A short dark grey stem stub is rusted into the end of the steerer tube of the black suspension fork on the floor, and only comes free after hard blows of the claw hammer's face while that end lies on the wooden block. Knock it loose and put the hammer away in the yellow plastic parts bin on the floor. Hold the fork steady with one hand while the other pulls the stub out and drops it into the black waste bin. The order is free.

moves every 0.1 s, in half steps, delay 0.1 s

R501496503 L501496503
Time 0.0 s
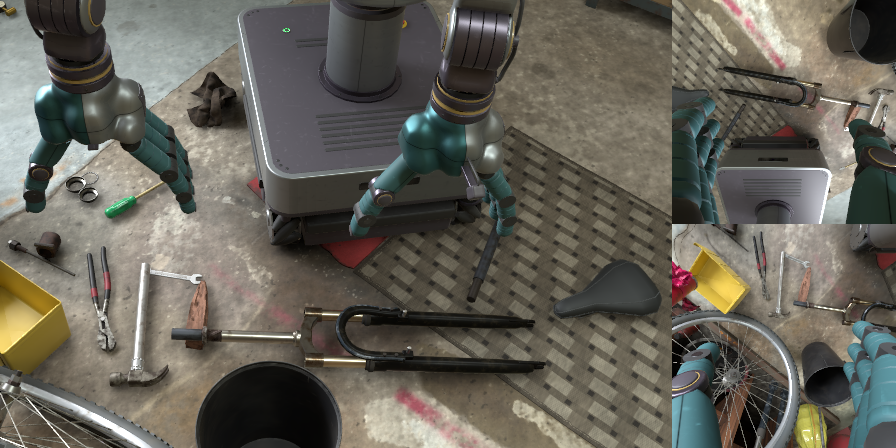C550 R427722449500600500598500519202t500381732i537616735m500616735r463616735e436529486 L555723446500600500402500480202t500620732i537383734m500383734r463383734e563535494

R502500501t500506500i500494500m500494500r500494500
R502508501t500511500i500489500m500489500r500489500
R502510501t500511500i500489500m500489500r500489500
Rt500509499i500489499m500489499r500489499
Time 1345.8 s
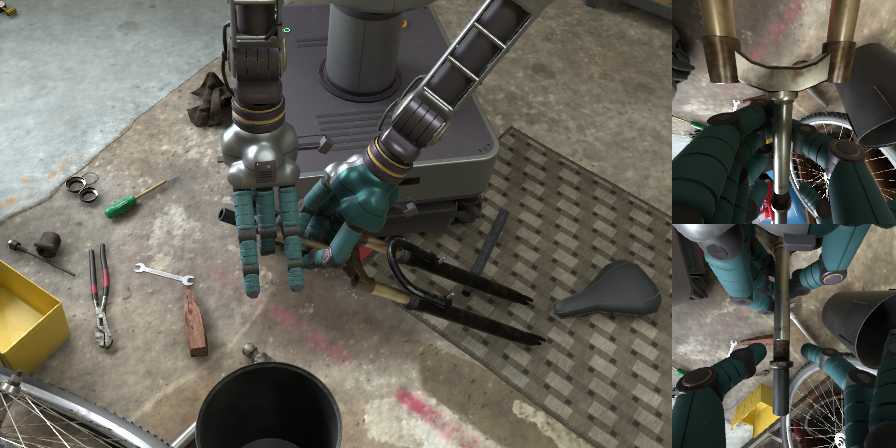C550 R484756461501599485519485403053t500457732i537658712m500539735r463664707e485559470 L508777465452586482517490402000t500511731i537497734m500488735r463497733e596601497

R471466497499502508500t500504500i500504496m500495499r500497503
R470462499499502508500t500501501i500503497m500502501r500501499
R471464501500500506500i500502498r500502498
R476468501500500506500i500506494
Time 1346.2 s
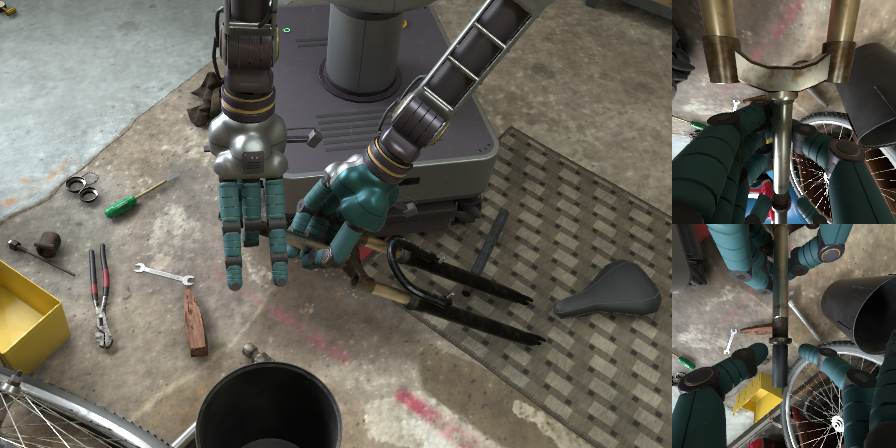C550 R478750461497599484519485403047t500460732i537660711m500536734r463660711e487554470 L508777465452586482517490402000t500511731i537497734m500488735r463497733e596601497

R481474499
R492484503500500504500
Ri500506495
R502496501
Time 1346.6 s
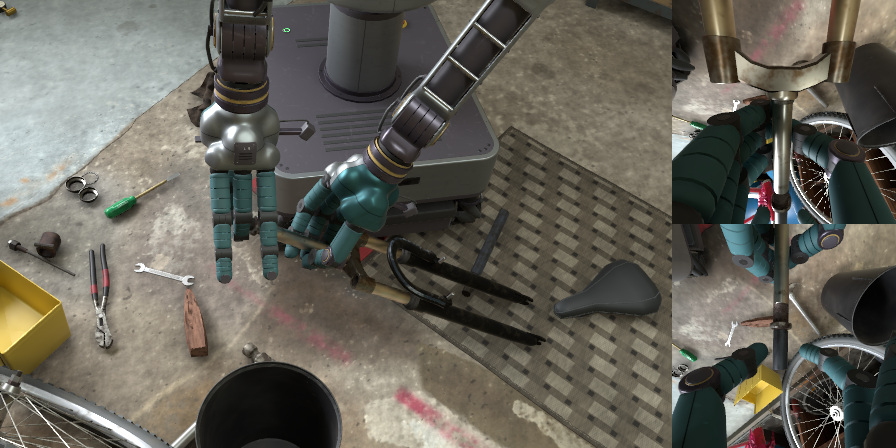C550 R475746461494598484520485403050t500460732i537660710m500537734r463662709e488550471 L508777465452586482517489402000t500511731i537497734m500488735r463497733e596601497

Ri500504496
hold
R505500504t500502500i500499501m500498500r500502498
R510510508t500505499i500496504m500494499r500500499
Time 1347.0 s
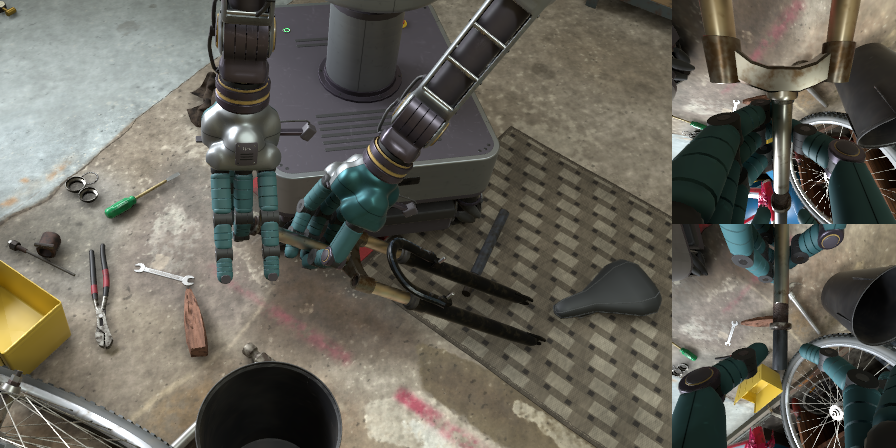C550 R475746460494598484520485403050t500460732i537665706m500537734r463662709e489550471 L508777465452586482517489402000t500511731i537497734m500488735r463497733e596601497

R511514509t500505500i500499500m500496500r500502498
R507514505t500505498i500497502m500493498r500502498
Rt500501500i500501499m500499500r500506494
R500500500t500503499i500504496m500495499r500504496
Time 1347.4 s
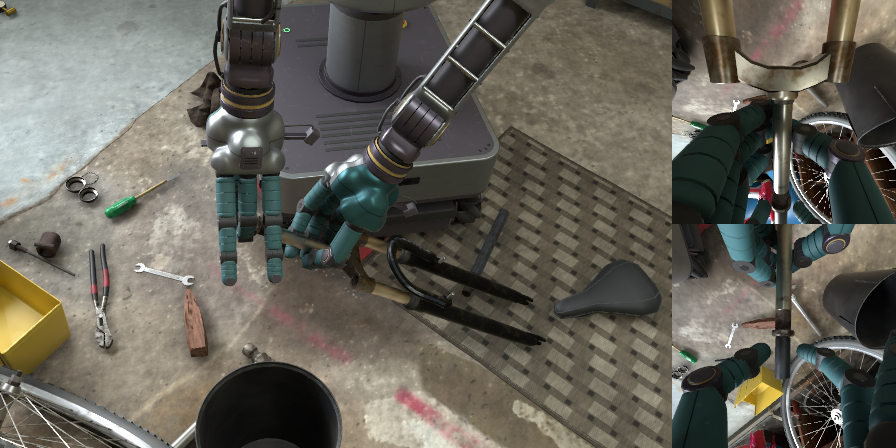C550 R476750461494598484520485403038t500465731i537657713m500531733r463659712e491553471 L508777465452586482517489402000t500511731i537497734m500488735r463497733e596601497

Rt500506499i500501499m500491498r500499500
Rt500503501i500505495m500498501r500506494
R501496503t500503501m500499502
Rt500502501m500500502
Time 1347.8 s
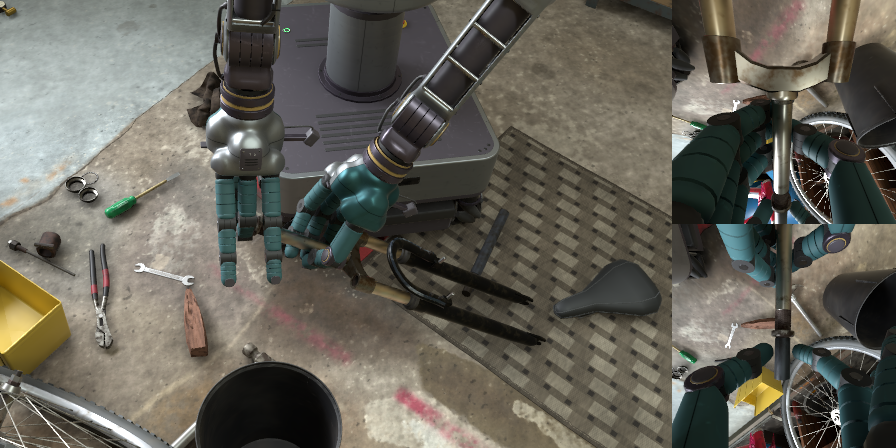C550 R476750461494598484520485403030t500468731i537656714m500526733r463654715e491553471 L508777465452586482517489402000t500511731i537497734m500488735r463497733e596601497

Rt500504501m500496501r500509492
Rt500505500m500495500
Rt500505500i500507494m500495500
Rt500506500m500494500
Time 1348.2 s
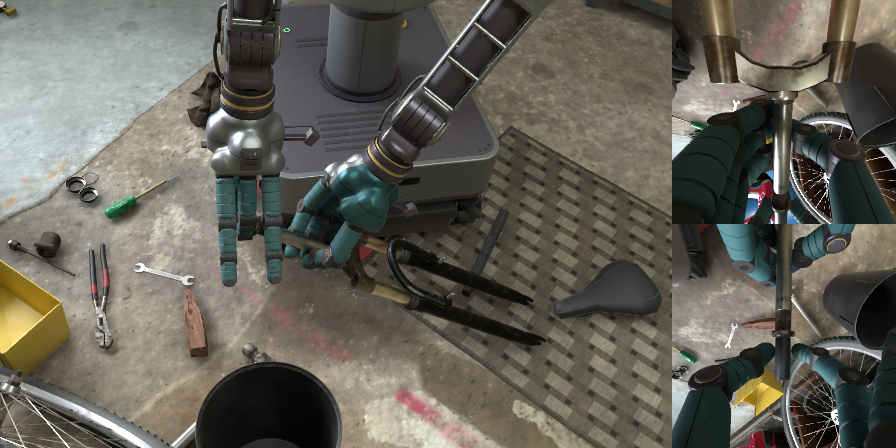C550 R476750461494598484520485403024t500472732i537657713m500524735r463659711e491553471 L508777465452586482517489402000t500511731i537497734m500488735r463497733e596601497

Rt500499500m500495500
Rt500503499m500495498r500504496
Rt500510496i500497503m500485493r500500499
Rt500519493i500491507m500476489r500495504
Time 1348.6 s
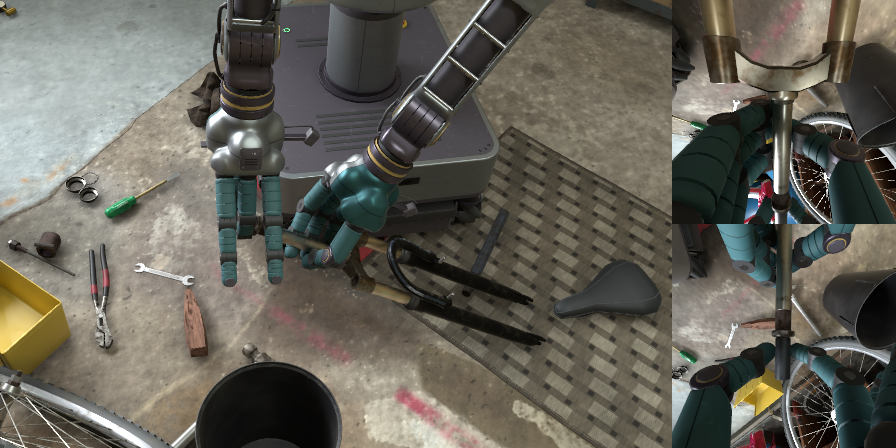C550 R476750461494598484520485403020t500473732i537664707m500520735r463659711e491553471 L508777465452586482517490402000t500511731i537497734m500488735r463497733e596601497

Rt500520492i500488510m500473488r500492506
Rt500520492i500490508m500473488r500492506
Ri500490508r500494504
Ri500490507r500498501
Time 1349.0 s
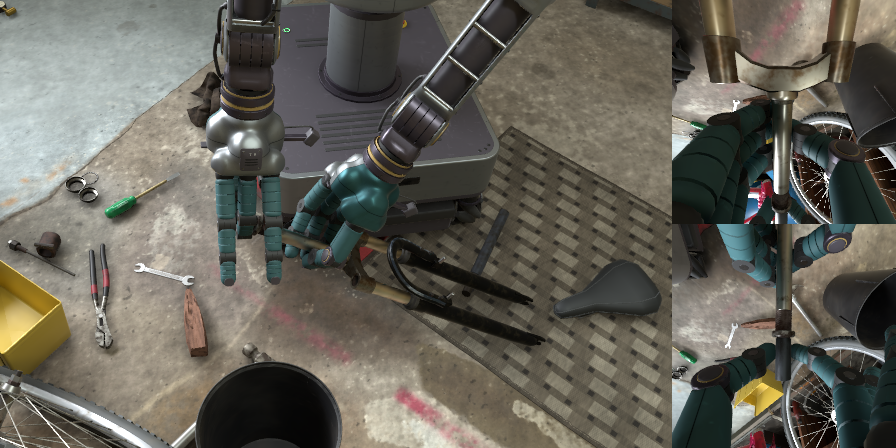C550 R476750461494598484520485403016t500475731i537652717m500519734r463644723e491554470 L508777465452586482517489402000t500511731i537497734m500488735r463497733e596601497

Ri500489507r500500499
hold
Rt500514495m500479492r500504497
Rt500505499i500503499m500493498r500504498
Rt500499500i500505497m500501500r500504498
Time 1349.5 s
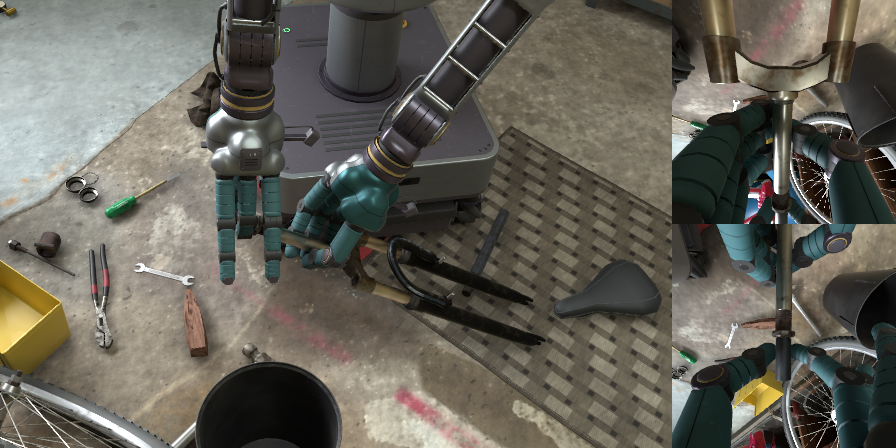C550 R476750461494598484520485403016t500475731i537640725m500519734r463635729e491554470 L508777465452586482517490402000t500511731i537497734m500488735r463497733e596601497

Rt500499500
Rt500498499m500501499
Rt500498499m500502499
Rt500496500i500505497m500506500r500507495
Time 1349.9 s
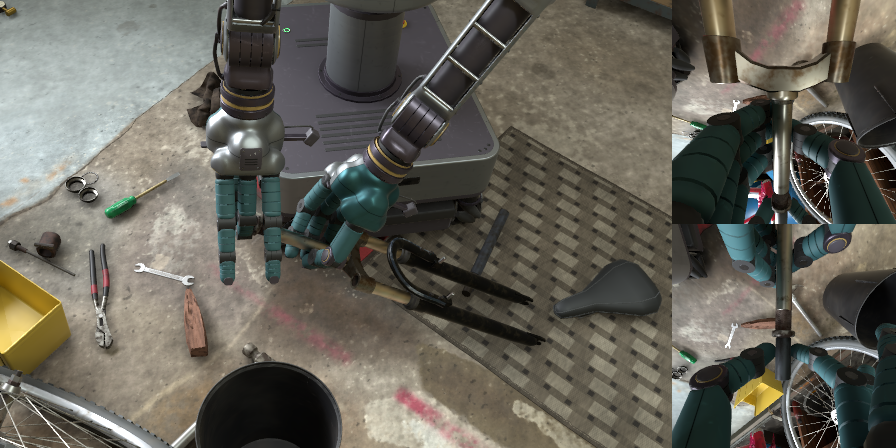C550 R476750461494598484520485403021t500472732i537644722m500522734r463637727e491554471 L508777465452586482517490402000t500511731i537497734m500488735r463497733e596601497

Rt500495500i500512491m500507500r500516488
Ri500514489m500505500r500513491
Rt500499500i500512490m500502500r500521484
R501496503t500501500i500512490
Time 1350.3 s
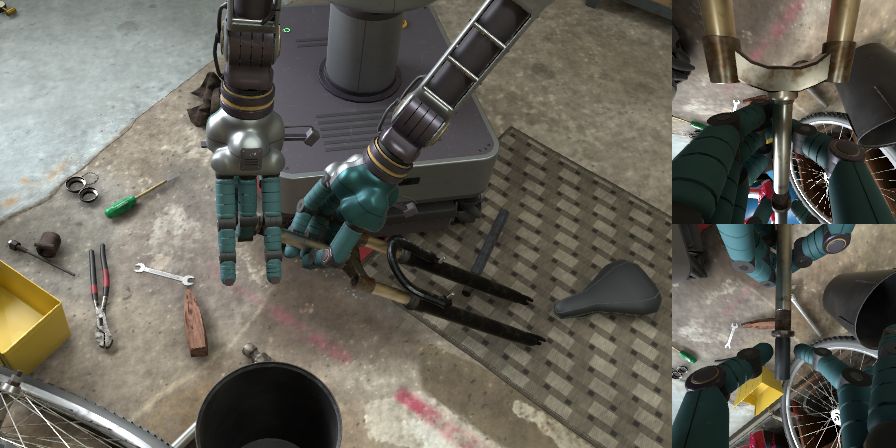C550 R476750461494598484520485403032t500468732i537653716m500528734r463645722e491553471 L508777465452586482517489402000t500511731i537497734m500488735r463497733e596601497

R506494502i500510491r500511491
R510494502t500502500i500505495m500499500r500511490
R510494502t500504500m500496500
Rt500504500
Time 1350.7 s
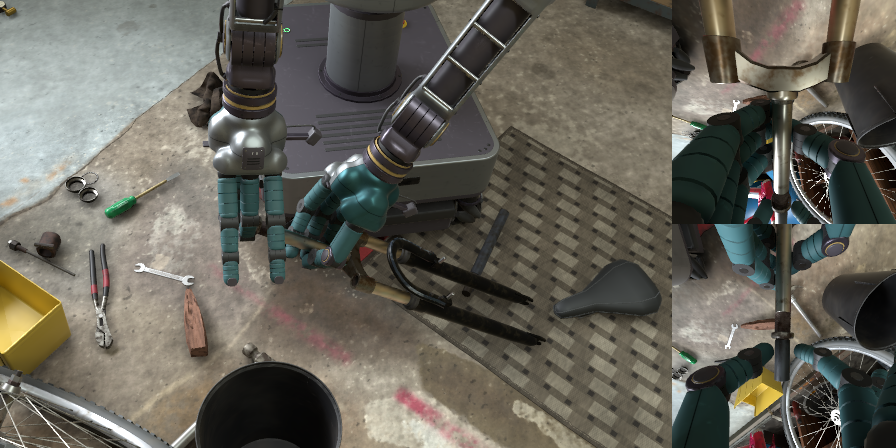C550 R477750461494598484520485403030t500469732i537663707m500528734r463656714e492553471 L508777465452586482517489402000t500511731i537497734m500488735r463497733e596601497

Rt500504500r500508493
Rt500499500m500496500
Rt500499500
Rm500496500
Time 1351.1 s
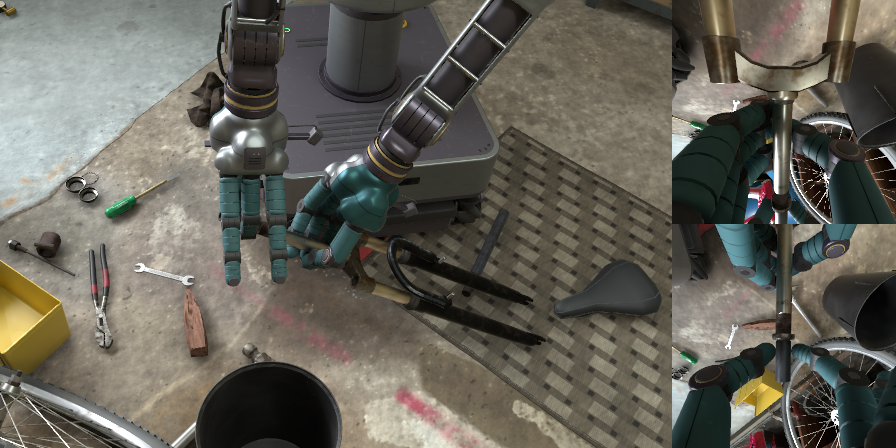C550 R478750462494598484520485403023t500472732i537664707m500523734r463661710e493553471 L508777465452586482517489402000t500511731i537497734m500488735r463497733e596601497

Rm500496500
Rm500496500
Rt500504499i500499501m500496499r500502498
Rt500512496i500492507m500486494r500497502
Rt500518493i500490508m500476489r500492506
Rt500519493i500490508m500474488r500489509
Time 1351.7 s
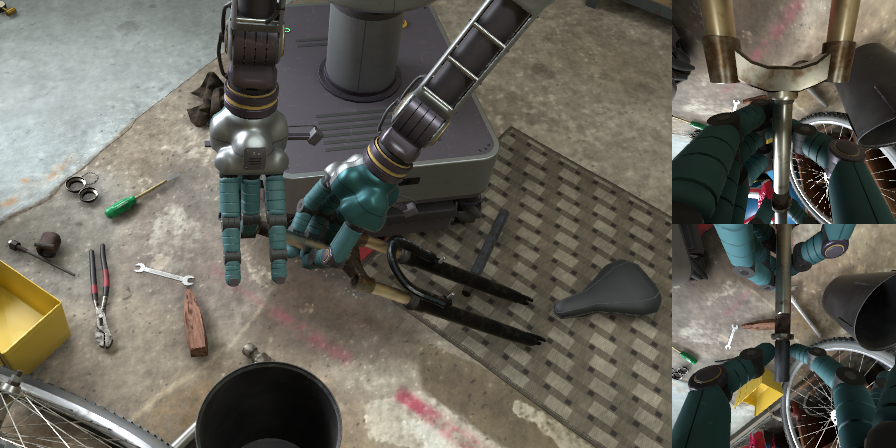C550 R478750461494598484520485403019t500472731i537660710m500520734r463658712e493553471 L508777465452586482517489402000t500511731i537497734m500488735r463497733e596601497

Rt500519493i500490508m500473488r500492506
Ri500490507r500495503
Ri500489507r500496503
Ri500489507r500494504
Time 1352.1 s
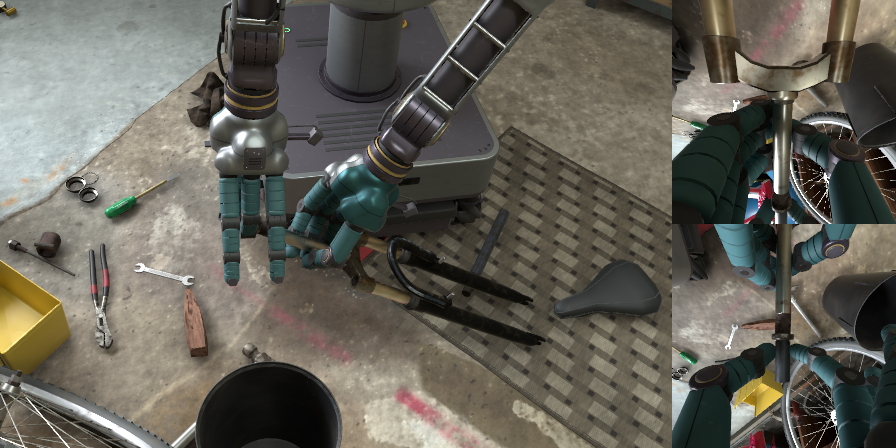C550 R478750461494598484520485403018t500474731i537647720m500519734r463645722e493553471 L508777465452586482517489402000t500511731i537497734m500488735r463497733e596601497

Ri500489506r500493504
R499494502i500489506r500497502
R497494501i500489506
R496492500i500490505
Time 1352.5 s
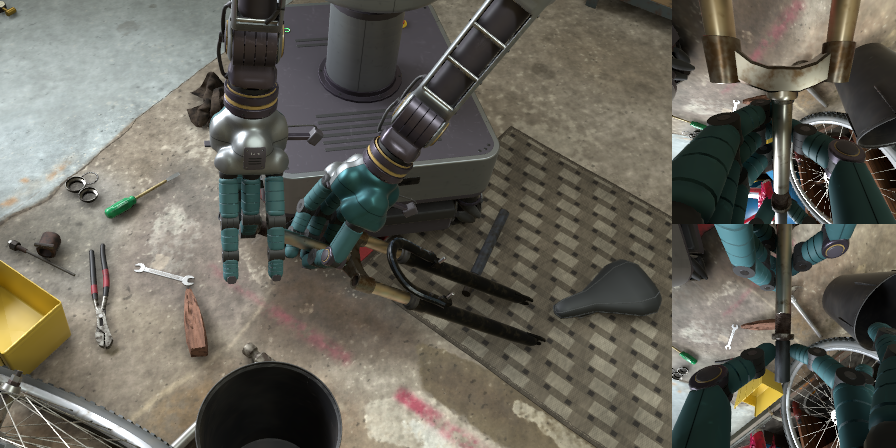C550 R478750462494598484520485403018t500474731i537634727m500520734r463635729e493553471 L508777465452586482517490402000t500511731i537497734m500488735r463497733e596601497

R494490500i500492504
R493490501
R491490501
R491490501
